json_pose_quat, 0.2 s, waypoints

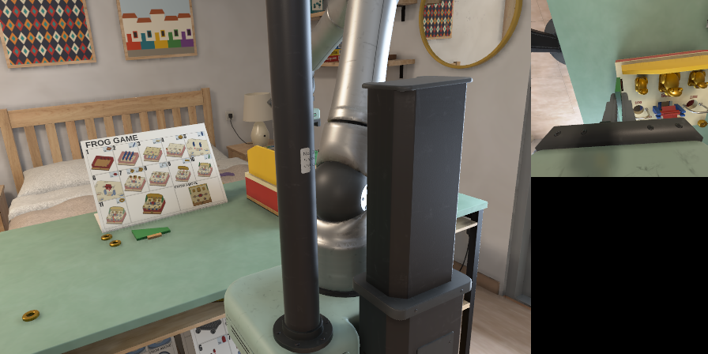R 465 -184 223, 0 0 -100, 100 3 0, 7. Base. Camera -518 408 502, 86 -41 -29, -45 -89 -7
{"arm": {"position": [0.465, -0.184, 0.223], "rotation": [0.002, 0.697, 0.717, 0.001], "gripper": 0.007}, "base": [0.000, 0.000, 0.000]}

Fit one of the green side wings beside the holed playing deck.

{"arm": {"position": [0.469, -0.180, 0.193], "rotation": [-0.001, 0.689, 0.725, 0.001], "gripper": 0.000}}
